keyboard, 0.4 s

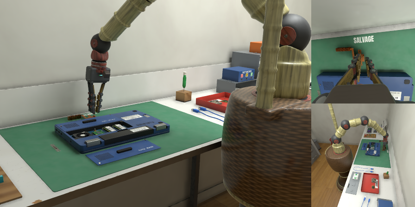R -251 401 1340, -11 99 -2, 81 10 58, 15. Base. Camera 448, 1 27 96, 100 -2 0

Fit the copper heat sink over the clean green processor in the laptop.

> f22 s1 q1
